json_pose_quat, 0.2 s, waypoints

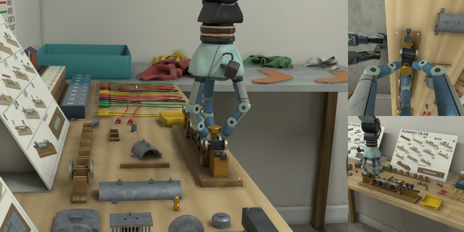R 361 194 82, -1 0 -100, 98 -21 -1, 31, tips 0 -23 147, 21 12 147, -20 12 147. Base. Camera 340 1053 304, 10 -97 -23, -99 -11 3
{"arm": {"position": [0.361, 0.194, 0.082], "rotation": [0.002, -0.779, -0.627, 0.003], "gripper": 0.031, "thumb": [0.000, -0.023, 0.147], "index": [0.021, 0.012, 0.147], "middle": [-0.020, 0.012, 0.147]}, "base": [0.000, 0.000, 0.000]}

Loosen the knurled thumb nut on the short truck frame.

{"arm": {"rotation": [-0.002, -0.906, -0.424, 0.003], "thumb": [0.000, -0.022, 0.147], "middle": [-0.020, 0.011, 0.147]}}
